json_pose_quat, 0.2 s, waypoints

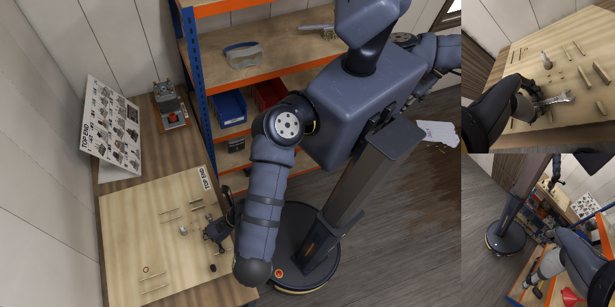R 18 -467 242, 0 0 -100, 13 99 0, 96, tips 15 -12 123, 21 106 124, 4 106 125, -13 107 122, -28 104 102. L 131 423 24, 21 0 -98, -6 -100 -2, 19, tips 16 -31 124, 24 -66 125, 6 -63 123, -10 -40 65, -22 -40 59. Base. Camera -236 559 1135, 47 -30 -83, -58 -81 -4
{"right": {"position": [0.018, -0.467, 0.242], "rotation": [0.001, -0.066, -0.998, -0.002], "gripper": 0.096, "thumb": [0.015, -0.012, 0.123], "index": [0.021, 0.106, 0.124], "middle": [0.004, 0.106, 0.125], "ring": [-0.013, 0.107, 0.122], "little": [-0.028, 0.104, 0.102]}, "left": {"position": [0.131, 0.423, 0.024], "rotation": [0.005, -0.994, 0.029, -0.104], "gripper": 0.019, "thumb": [0.016, -0.031, 0.124], "index": [0.024, -0.066, 0.125], "middle": [0.006, -0.063, 0.123], "ring": [-0.010, -0.040, 0.065], "little": [-0.022, -0.040, 0.059]}, "base": [0.000, 0.000, 0.000]}

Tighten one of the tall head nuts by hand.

{"right": {"position": [0.018, -0.466, 0.242]}, "left": {"position": [0.131, 0.423, 0.022], "gripper": 0.031, "thumb": [0.015, -0.023, 0.124], "index": [0.024, -0.068, 0.125], "middle": [0.006, -0.070, 0.126], "ring": [-0.010, -0.040, 0.066], "little": [-0.021, -0.040, 0.060]}}
